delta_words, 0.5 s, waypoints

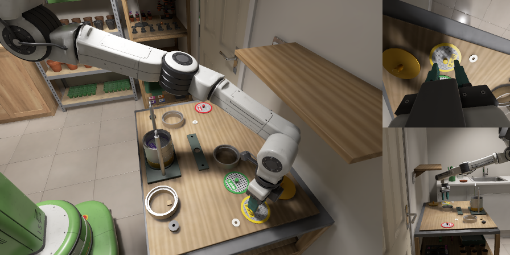R 192 598 313, -1 100 0, -75 -1 -66, 38. Base. Camera 658, -1 67 74, 100 2 0

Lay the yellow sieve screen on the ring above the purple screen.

R right 3 down 28 tipright 1 B500500500
